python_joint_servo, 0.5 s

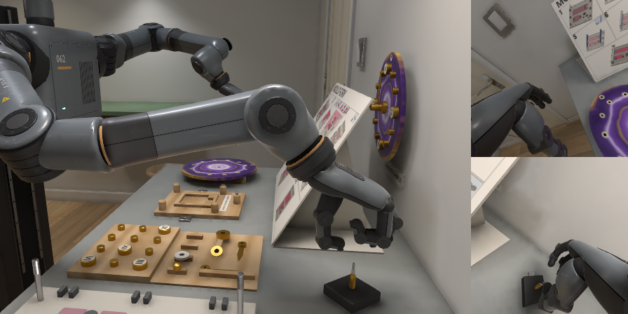R joints 42 49 -20 68 49 -60 9, 737 -428 60, 7 0 -100, 100 0 7, 18, tips 18 22 107, 26 70 109, 6 44 74, -13 40 66. L joints 72 97 -72 122 -113 61 -115, 508 263 111, 0 0 -100, -98 -22 0, 82, tips 17 3 123, 28 -96 125, 6 -96 125, -17 -96 121. Torso joints 625. Base. Camera 623 -923 313, -10 96 -25, 99 11 0
right.servo_j([0.734, 0.852, -0.352, 1.184, 0.857, -1.051, 0.157])
right.gripper.move(0.018)
right.move_thumb(0.018, 0.022, 0.107)
right.move_index(0.026, 0.070, 0.109)
right.move_middle(0.006, 0.044, 0.074)
right.move_ring(-0.013, 0.040, 0.066)
left.servo_j([1.259, 1.699, -1.252, 2.135, -1.964, 1.067, -2.011])
left.gripper.move(0.082)
left.move_thumb(0.017, 0.003, 0.123)
left.move_index(0.028, -0.096, 0.125)
left.move_middle(0.006, -0.096, 0.125)
left.move_ring(-0.017, -0.096, 0.121)
torso.move(0.625)
base.move(0.000, 0.000, 0.000)

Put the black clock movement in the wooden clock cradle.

right.servo_j([0.724, 0.842, -0.356, 1.174, 0.846, -1.027, 0.156])
right.move_thumb(0.018, 0.022, 0.108)
right.move_index(0.027, 0.070, 0.109)
right.move_middle(0.006, 0.043, 0.074)
left.servo_j([1.261, 1.692, -1.252, 2.132, -1.965, 1.077, -2.009])
left.move_thumb(0.017, 0.002, 0.124)
